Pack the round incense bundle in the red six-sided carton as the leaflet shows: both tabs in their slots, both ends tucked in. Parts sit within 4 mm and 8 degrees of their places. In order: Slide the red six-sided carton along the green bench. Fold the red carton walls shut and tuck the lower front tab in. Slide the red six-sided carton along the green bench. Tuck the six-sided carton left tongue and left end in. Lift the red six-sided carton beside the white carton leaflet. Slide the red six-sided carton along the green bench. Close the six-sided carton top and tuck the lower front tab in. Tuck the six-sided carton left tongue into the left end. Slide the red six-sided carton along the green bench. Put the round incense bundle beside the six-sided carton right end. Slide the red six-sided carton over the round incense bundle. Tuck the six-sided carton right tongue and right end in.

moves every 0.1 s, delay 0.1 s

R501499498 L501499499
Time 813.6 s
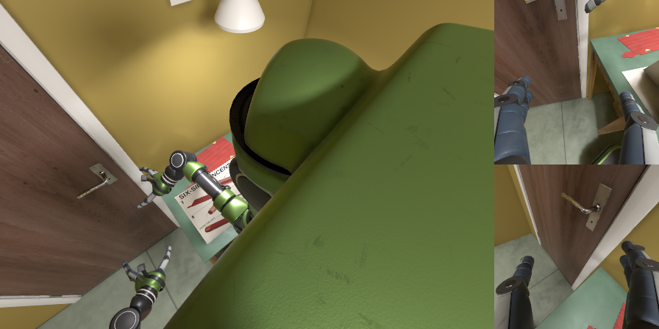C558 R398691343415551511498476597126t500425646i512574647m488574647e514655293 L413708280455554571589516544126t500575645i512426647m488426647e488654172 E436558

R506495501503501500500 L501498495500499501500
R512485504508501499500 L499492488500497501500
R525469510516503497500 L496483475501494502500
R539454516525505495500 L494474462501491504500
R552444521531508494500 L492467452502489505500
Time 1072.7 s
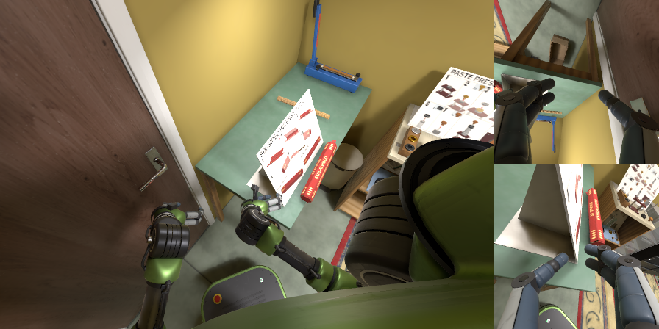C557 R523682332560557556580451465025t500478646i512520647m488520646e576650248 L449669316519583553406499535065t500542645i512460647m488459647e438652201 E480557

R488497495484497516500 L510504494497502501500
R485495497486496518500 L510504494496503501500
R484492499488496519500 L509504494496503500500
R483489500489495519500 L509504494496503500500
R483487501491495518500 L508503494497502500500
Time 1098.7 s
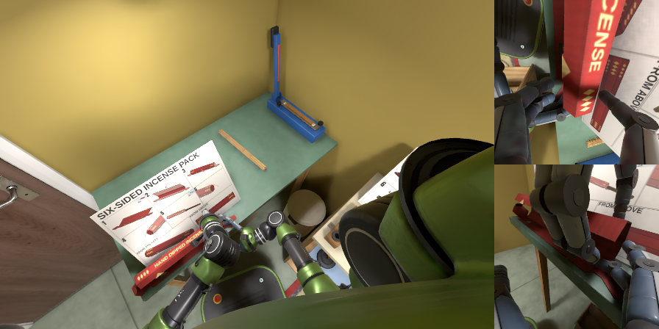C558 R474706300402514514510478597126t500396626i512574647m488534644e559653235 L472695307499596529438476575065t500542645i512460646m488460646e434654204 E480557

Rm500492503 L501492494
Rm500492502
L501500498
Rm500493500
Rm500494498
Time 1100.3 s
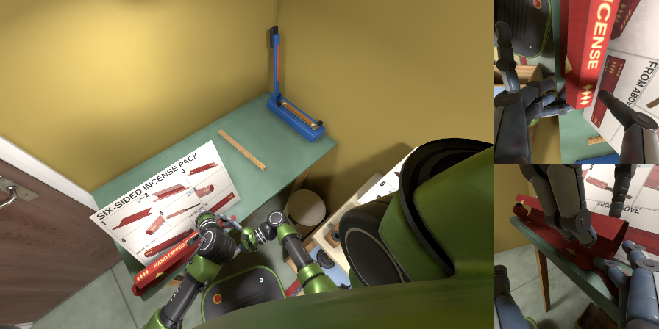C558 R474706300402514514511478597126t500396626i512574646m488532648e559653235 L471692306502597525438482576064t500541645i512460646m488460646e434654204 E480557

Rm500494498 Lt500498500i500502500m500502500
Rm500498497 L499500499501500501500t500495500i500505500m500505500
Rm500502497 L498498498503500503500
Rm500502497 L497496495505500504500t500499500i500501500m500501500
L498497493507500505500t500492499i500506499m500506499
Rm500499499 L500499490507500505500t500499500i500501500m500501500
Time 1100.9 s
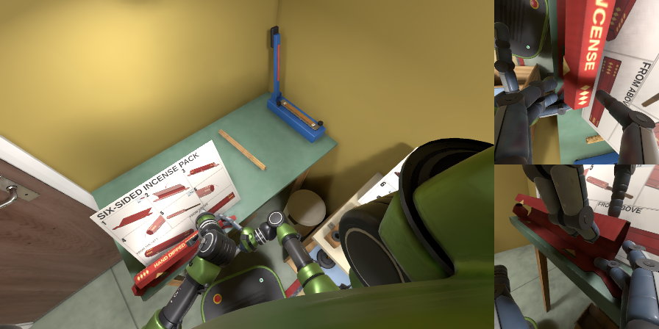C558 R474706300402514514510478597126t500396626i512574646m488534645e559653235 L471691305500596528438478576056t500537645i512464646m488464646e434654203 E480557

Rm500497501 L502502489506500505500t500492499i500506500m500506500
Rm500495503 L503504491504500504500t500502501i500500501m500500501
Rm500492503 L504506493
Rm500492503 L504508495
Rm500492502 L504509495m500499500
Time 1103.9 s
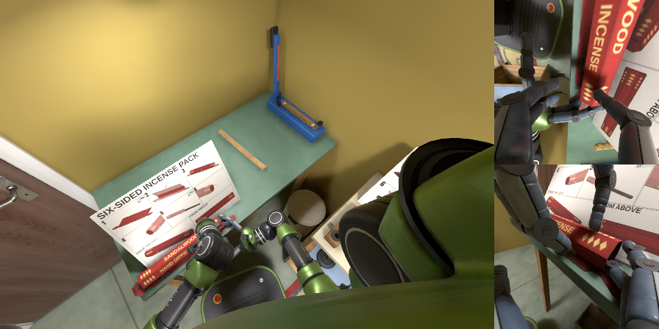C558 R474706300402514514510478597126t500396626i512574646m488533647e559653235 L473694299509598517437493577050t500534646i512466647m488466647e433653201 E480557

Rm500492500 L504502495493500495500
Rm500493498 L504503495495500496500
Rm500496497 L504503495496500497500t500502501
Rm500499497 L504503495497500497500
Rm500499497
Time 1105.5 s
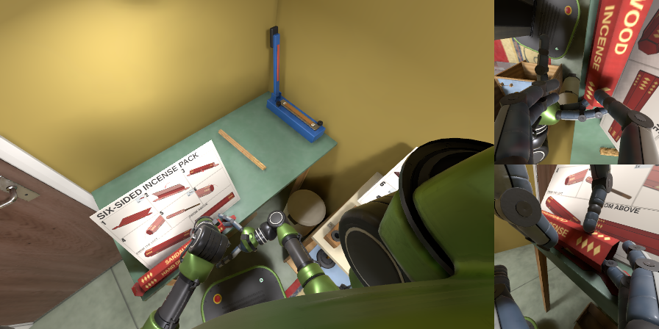C558 R474706300402514514511478597126t500396626i512574646m488532648e559653235 L475693297517598507437506577052t500535645i512466647m488466647e435654202 E480557

Rm500500497
Rm500499497 Lt500502501
Rm500498498
Rm500496500
Rm500494502
Rm500492503
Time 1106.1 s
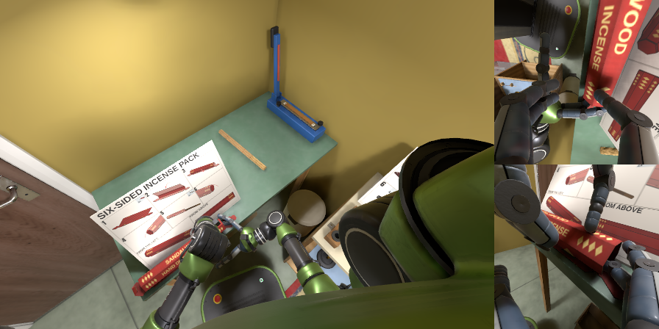C558 R474706300402514513510479597126t500396626i512574646m488535645e559653235 L475693297518598507437506577051t500535646i512466647m488466647e435654202 E480557

Rm500492503
Rm500492502 L501503499
Rm500492501
Rm500492499 L502503498
Rm500493497
Rm500496497 L503503497
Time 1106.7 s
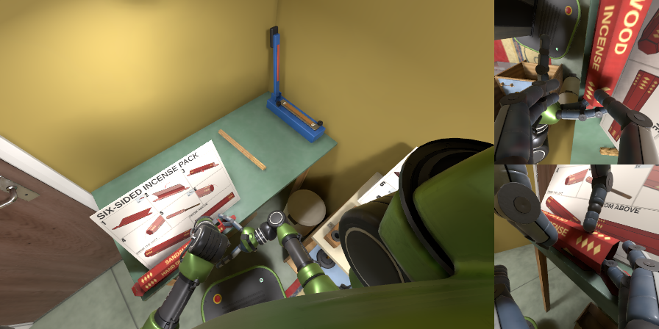C558 R474706300402514514511478597126t500396626i512574646m488532648e559653235 L475693296517598507437506577052t500535646i512466647m488466647e435654202 E480557

Rm500497497 L503503496
Rm500497497 Lt500501500
Rm500496498
Rm500495499 L502504498
Rm500494501
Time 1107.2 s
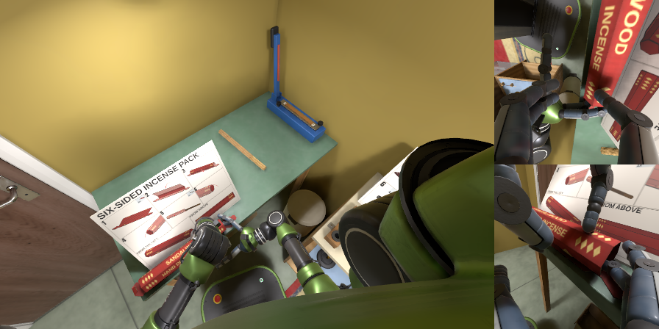C558 R474706300402514514510478597126t500396626i512574646m488534645e559653235 L476693296518598507437506577052t500535646i512466647m488466647e435653202 E480557

Rm500492503 Lt500501500
hold
Rm500492503
Rm500492501
Rm500492500
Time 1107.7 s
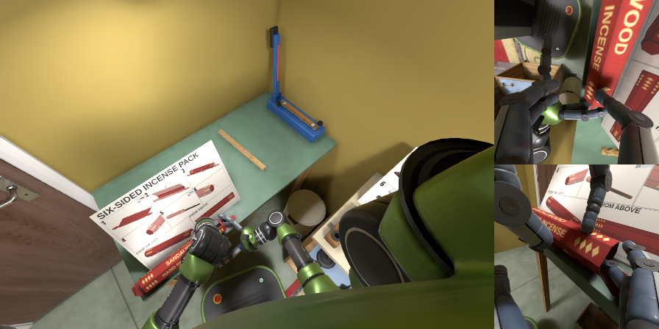C558 R474706300402514514511478597126t500396626i512574646m488533648e559653235 L476693296517598507437506577051t500535645i512466647m488466647e434653202 E480557

Rm500493497
Rm500496497 L502504498
Rm500499497
Rm500499497 L502505497t500502500
Rm500498498
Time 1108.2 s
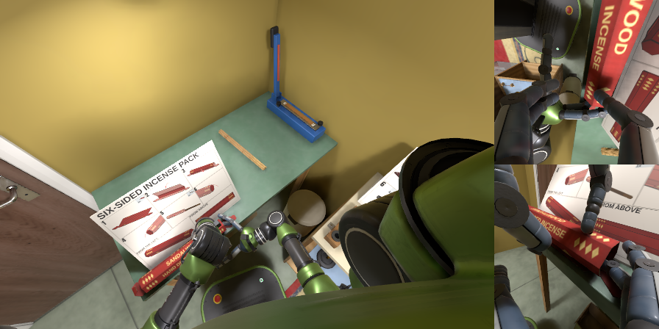C558 R474706300402514514511478597126t500396626i512574646m488534646e559653235 L476693295518598507437506577051t500535645i512466647m488466647e435653202 E480557

Rm500496499
Rm500495501
Rm500493503
Rm500492503
Rm500492503 Lt500501501
Rm500492501
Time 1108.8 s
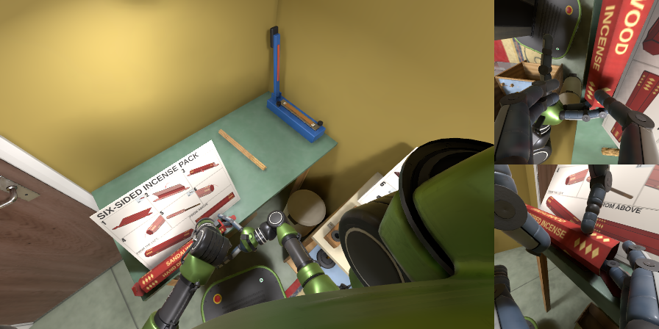C558 R474706300402514514510478597126t500396626i512574646m488533647e559653235 L476693295517598507437506577052t500536645i512466647m488466647e434653202 E480557

Rm500492500
Rm500492498 L502504498
Rm500495497
Rm500499497
Rm500499497
Lt500500501
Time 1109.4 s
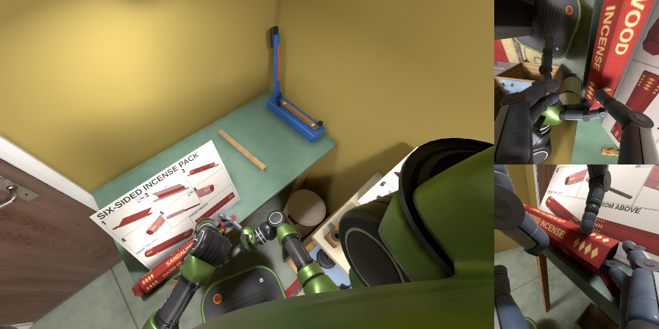C558 R474706300402514514511478597126t500396626i512574646m488533646e559653235 L476693295517598507437505577052t500536646i512466647m488466647e434653202 E480557

Rm500497499
Rm500495500
Rm500493502 L502505498
Rm500492503
Rm500492503
Rm500492502 L502504498t500499500
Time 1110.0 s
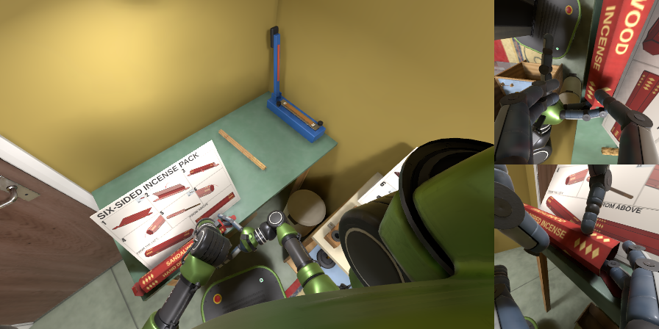C558 R474706300402515514510478597126t500396626i512574646m488534647e559653235 L476693295517598507437505577052t500536646i512466647m488466647e434653202 E480557

Rm500492501 L501503498
Rm500492499 L501501499
Rm500493497 L500500500500501501500
Rm500497497 L500499500502500502500t500498499
Rm500499497 L500499500
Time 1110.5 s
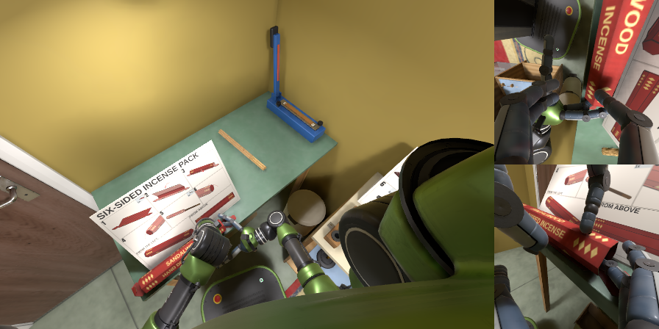C558 R474706300402514514511478597126t500396626i512574646m488532647e559652235 L476693295517598507437505578052t500536646i512466647m488466647e434653201 E480557

Rm500499497
Rm500498498
Rm500496500 Lt500501500
Rm500494502
Rm500492503
Rm500492503
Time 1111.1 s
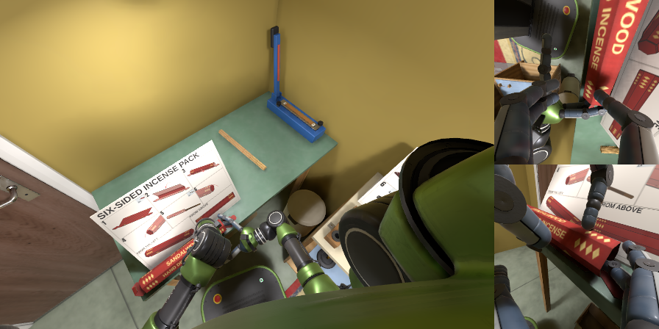C558 R474706300402515514510479597126t500396626i512574646m488534645e559653235 L476692295516598509437503577051t500535645i512466647m488466647e434653202 E480557

Rm500492502
Rm500492501 L499502502502500502500
Rm500492499 L495503506506500505500
Rm500493497 L492505510509500508500
Rm500497497 L490507512511500509500
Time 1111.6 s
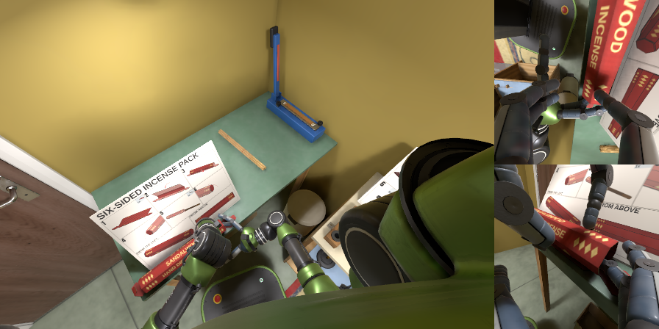C558 R474706300402514514511478597126t500396626i512574646m488532648e559653235 L475692296514598511437500577052t500535645i512466647m488466647e433653201 E480557

Rm500499497 L491509511510500508500
Rm500498497 L493511509508501507500
Rm500497498 L497512505505500504500
Rm500495500 L500510502503500502500
Rm500494502 L502507499
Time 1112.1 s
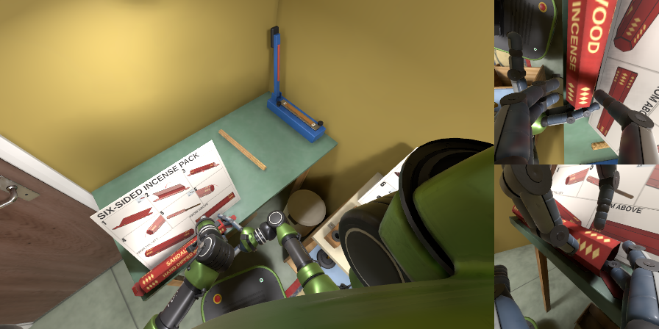C558 R474706300402514514510478597126t500396626i512574646m488534645e559653235 L471695301503597523438484577052t500535645i512466647m488466647e432653201 E480557

Rm500492503 L504504496
Rm500492503 L504503495
Rm500492502 L504502495
Rm500492501 L503502496
Rm500493499 Lt500498500
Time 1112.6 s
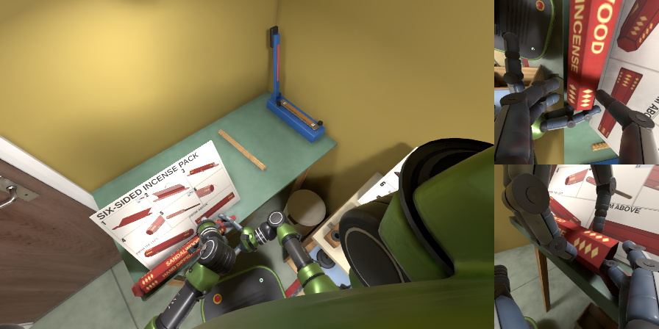C558 R474706300402514514511478597126t500396626i512574646m488533648e559653235 L472697300503597525438482576053t500537645i512466647m488466647e431653200 E480557

Rm500493497 Lt500497500
Rm500497497 Lt500496500
Rm500499497 Lt500495500
Rm500498497
Rm500497498 Lt500495500
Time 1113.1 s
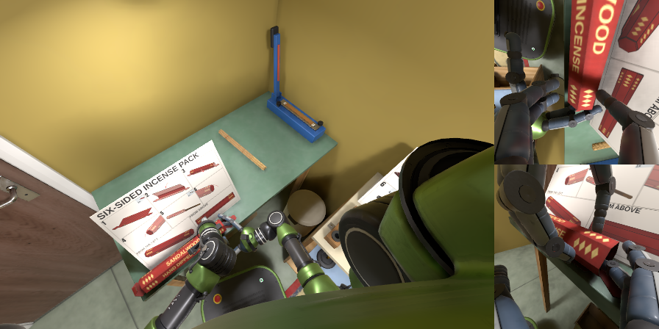C558 R474706300402514514511478597126t500396626i512574646m488533646e559653235 L472697300503597525438482576054t500537646i512466647m488466647e431653200 E480557

Rm500496500 Lt500495500
Rm500494502 L502502499t500494500
Rm500492503 L501502501
Rm500492503 L501502503t500494499
Rm500492503 L504502505t500494499
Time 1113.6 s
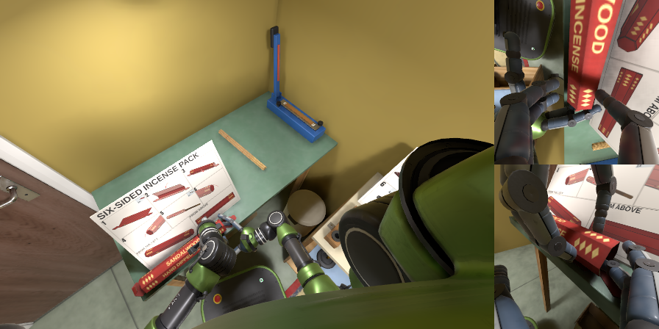C558 R474706300402514514511478597126t500396626i512574646m488533647e559653235 L472697301503597525438482576052t500536646i512466647m488466647e431653200 E480557

Rm500492501 L508502507
Rm500492499 L511502507
Rm500493497 L511503505
Rm500497497 L509503501t500498500
Rm500499497 L507503498
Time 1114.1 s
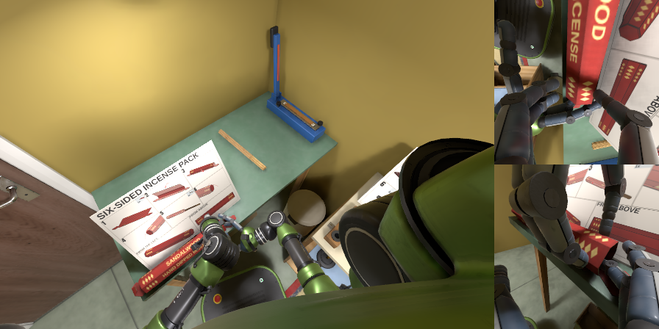C558 R474706300402514514511478597126t500396626i512574646m488532647e559653235 L474697303503597525438482576050t500534645i512466647m488466647e433654203 E480557

Rm500499497 L507502496
L506503496
Rm500496500 L506503496
Rm500494502
Rm500492503
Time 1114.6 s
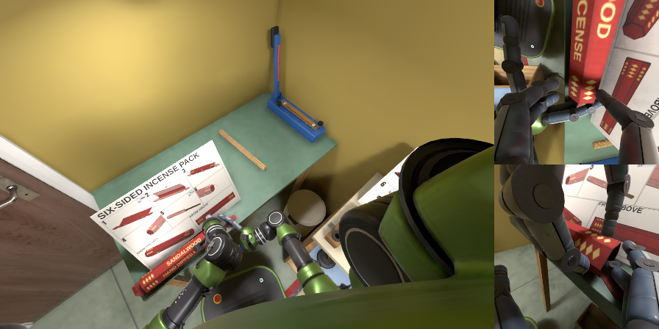C558 R474706300402515514510478597126t500396626i512574646m488534645e560653235 L476697303502597525438482576054t500537646i512466647m488466647e433654204 E480557

Rm500492503 Lt500493499
Rm500492503
Rm500492501 L503503498t500492499
Rm500492500 L503503498t500491499
Rm500493498
Rm500496497 Lt500491499
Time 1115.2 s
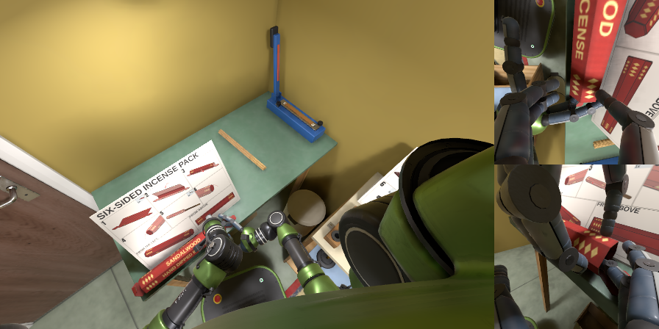C558 R474706300402514514511478597126t500396626i512574646m488532648e559652235 L476696302502597525438482576053t500537645i512466647m488466647e433654204 E480557

Rm500499497
Rm500500497 L498499496499500500500t500491499
Rm500498498 L493492494499499501500
Rm500497499 L482486483499496504500
Rm500495501 L472481469498493507500t500498500
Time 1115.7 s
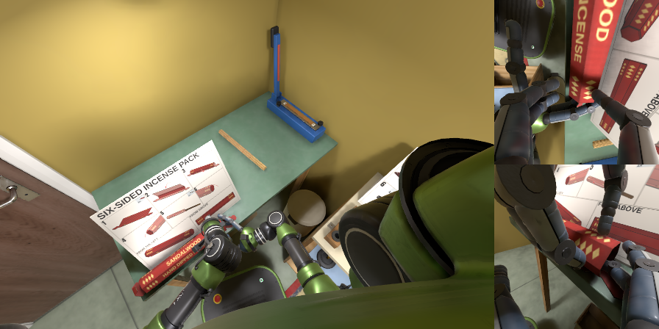C558 R474706300402514514510478597126t500396626i512574646m488534645e559653235 L475695301502597525437482576046t500530645i512466647m488466647e433654204 E480557

Rm500494502 L462483457498491510500t500504501
Rm500492503 L455489451498490511500t500506501
Rm500492503 L451495449498490511500t500506501
Rm500492502 L449499449498490511500
Rm500492500 L449501449498490510500
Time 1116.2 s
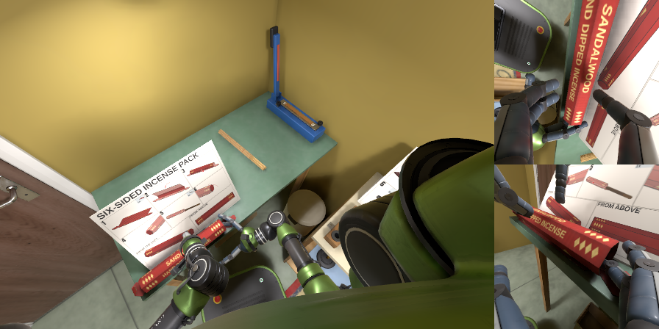C558 R474706300402514514511478597126t500396626i512574646m488533648e559653235 L456689284486596522431474568051t500534646i512466647m488466647e421649194 E480557

Rm500492498 L449503449497490510500
Rm500494497 L450504448497491510500
Rm500498497 L450505448497491510500
Rm500498497 L451507447498492509500
Rm500497497 L452508448498492508500
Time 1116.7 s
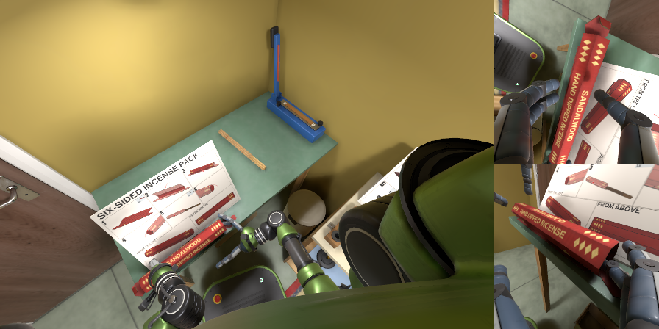C558 R474706300402514514511478597126t500396626i512574646m488533646e559653235 L434690264470594517427466559052t500535646i512466647m488466647e407637180 E480557

Rm500496499 L457511451498492507500
Rm500494500 L463515456498493506500
Rm500492502 L471519463498495504500
Rm500492503 L483523473
Rm500492503 L496525482499498501500
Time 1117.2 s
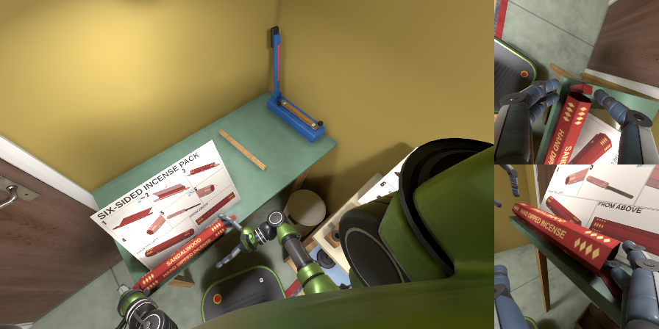C558 R474706300402515514511478597126t500396626i512574646m488534646e560653235 L414695248461591511425461553052t500535646i512466647m488466647e405623162 E480557

Rm500492502 L505519491
Rm500491501 L508512496
Rm500491499
Rm500492497
Rm500496497
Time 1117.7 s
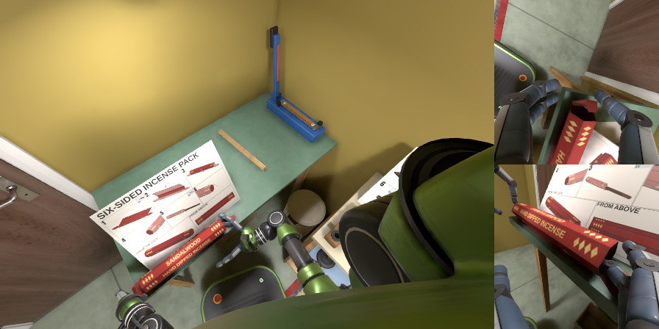C558 R474706300402514514511478597126t500396626i512574646m488532648e559653235 L412700246460591510424461553052t500535646i512466647m488466647e417622154 E480557

Rm500499497
Rm500498497
Rm500496498
Rm500494499
Rm500493501
Rm500492503 L511501496
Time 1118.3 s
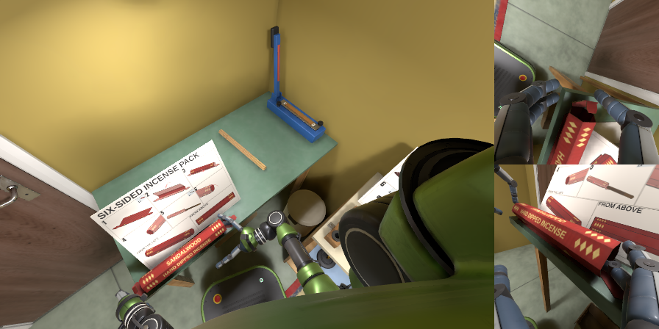C558 R474706300402515514510478597126t500396626i512574646m488534645e559653235 L412700246460591511424461553052t500535646i512466647m488466647e417622154 E480557

hold
Rm500492503 L511501496
Rm500491501
hold
Rm500492498
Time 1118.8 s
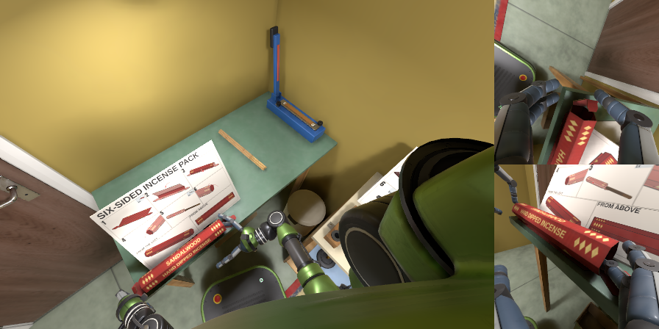C558 R474706300402514514511478597126t500396626i512574646m488533648e559653235 L412700246460591511424461553052t500535646i512466647m488466647e414622155 E480557

Rm500494497
Rm500498497 L512502498
Rm500498497 L515503500500500501500
Rm500497497 L518503502
Rm500495498 L518503501
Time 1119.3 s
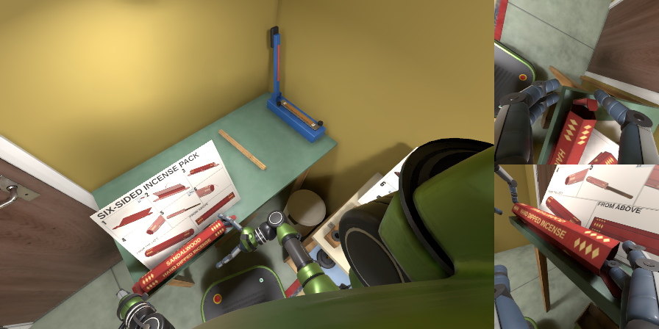C558 R474706300402515514511478597126t500396626i512574646m488534646e559653235 L413700247460591511424461552052t500535646i512466647m488466647e411623158 E480557

Rm500493500 L518502500
Rm500492502 L517500499
Rm500492503 L516499499
Rm500492503 L515499499
L514500498
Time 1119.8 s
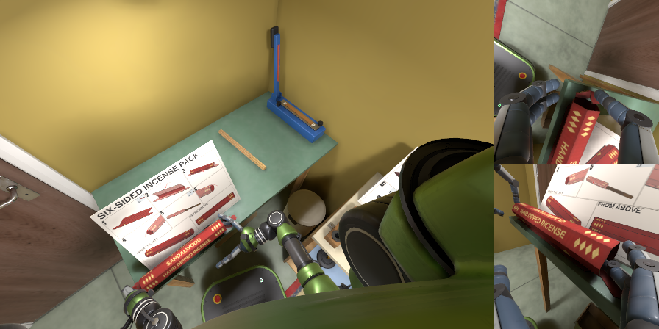C558 R474706300402515514511478597126t500396626i512574646m488534646e559653235 L416700249459591511425460553052t500535646i512466647m488466647e402626167 E480557

Rm500492501
Rm500492499
Rm500492498 Lt500499499
Rm500494497
Rm500496497
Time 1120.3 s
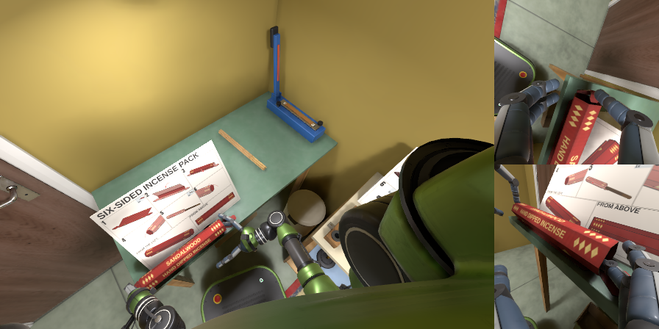C558 R474706300402514514511478597126t500396626i512574646m488532648e559653235 L417699250459591511425460553052t500536646i512466647m488466647e401627169 E480557

Rm500496497
hold
Rm500494499
Rm500493501
Rm500491502 L508502494
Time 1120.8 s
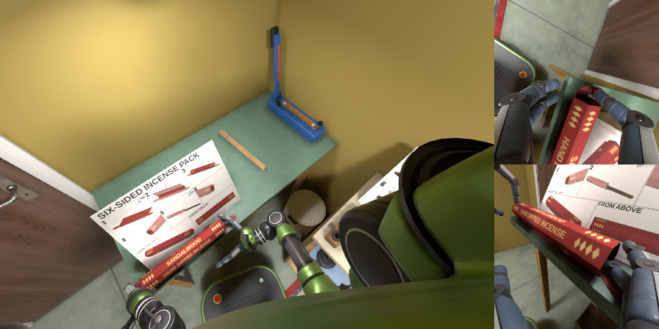C558 R474706300402515514511478597126t500396626i512574646m488534645e559653235 L417699250460591511425460553051t500535645i512466647m488466647e401627169 E480557

Rm500492503
Rm500491502
L508502495500500500500
Rm500491500
Rm500492498
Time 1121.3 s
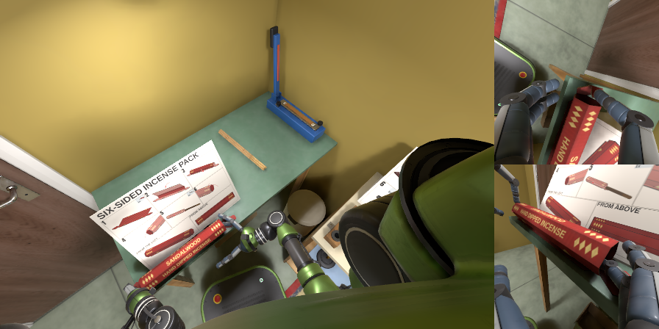C558 R474706300402514514511478597126t500396626i512574646m488533648e559653235 L417699250459591511425460552051t500535645i512466647m488466647e402627169 E480557

Rm500494497
Rm500497497 L508500494t500495501i500505500m500505500
Rm500497497 L507493495503498499500t500488501i500512500m500512500
L506483497507495498500i500512500m500512500
Rm500495499 L506473503515490496500t500487500i500513500m500513500
Rm500493500 L506467508522485494500t500487500i500513500m500513500
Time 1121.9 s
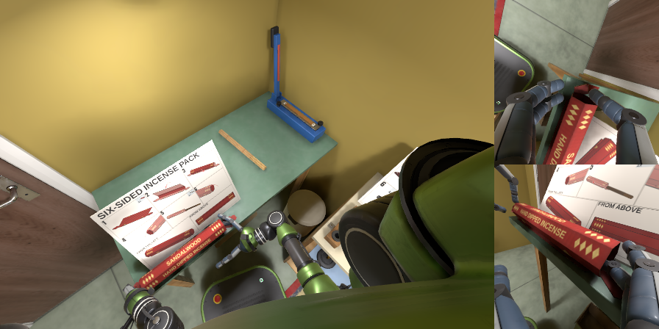C558 R474706300402515514511478597126t500396626i512574646m488534645e559653235 L416697250460591513424459550033t500525646i512475647m488475647e402626168 E480557

Rm500492502 L505471510528482492500t500497499i500502499m500502499
Rm500492503 L504479509531480491500t500490496i500508497m500508497
Rm500492503 L502489507532479491500t500496500i500505500m500505500
Rm500492502 L500496505533479491500t500492498i500507499m500506499
Rm500491500 L499500504533479491500t500486494i500511496m500511496
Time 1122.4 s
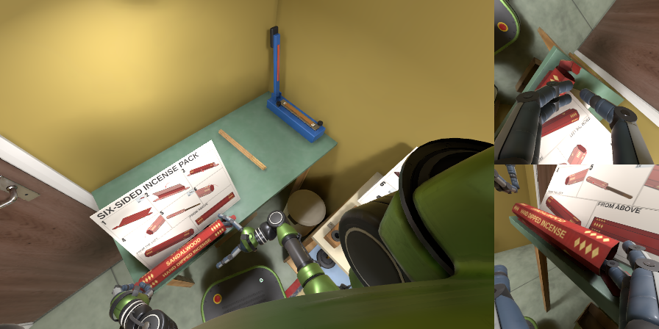C558 R474706300402515514511478597126t500396626i512574646m488533648e559653235 L414686256463585537411456513007t500512644i512487645m488487645e403622163 E480557

Rm500492498 L499501503533480490500t500501501i500501501m500501501
Rm500494497 L500502501533480489500t500498500i500502500m500502500
Rm500497497 L501503500533481487500t500508503i500495502m500495502
Rm500497497 L503504499532481485500t500504502i500497501m500498501
L505504498531480483500t500504502
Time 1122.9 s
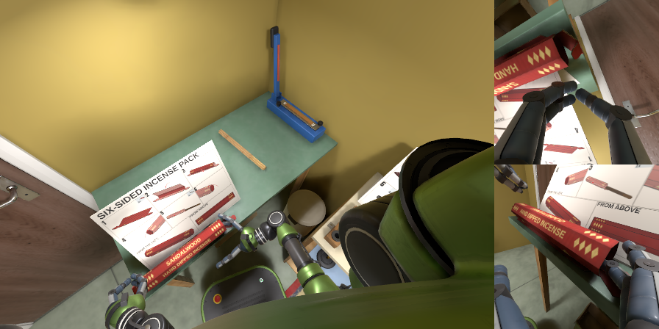C558 R474706300402514514511478597126t500396626i512574646m488533646e559653235 L410685260460567563409474469000t500507643i512492645m488492645e404621161 E480557

Rm500495499 L507505496529479482500
Rm500493500 L509506496528479480500
Rm500492501 L509507494527478480500
Rm500491502 L508507493526478480500
Rm500492503 L507506491526477480500
